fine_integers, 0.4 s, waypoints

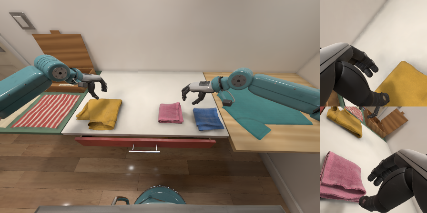R 540 -148 234, 11 17 -98, 47 86 20, 34, tips 15 22 125, 21 71 126, 4 72 125. L 587 313 238, -3 0 -100, -97 25 3, 46, tips 15 -17 124, 21 -77 125, 4 -78 125. Base. Head 0 50. Camera 171 0 625, 64 0 -77, 0 -100 0
54046,-14812,23370,7525,29684,3010,3396,1524,2236,12457,2115,7101,12562,422,7163,12542,58742,31342,23768,19164,-24621,-309,4585,1453,-1663,12418,2147,-7739,12535,431,-7758,12516,0,0,0,-10,8731

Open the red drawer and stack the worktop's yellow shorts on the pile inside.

53771,-15370,24361,12922,26430,4185,3500,1529,2156,12462,2118,7095,12565,420,7202,12591,61832,32833,20931,20315,-23415,-613,5013,1509,-1306,12419,2149,-8068,12534,429,-8044,12518,11,-15,1,-18,8732
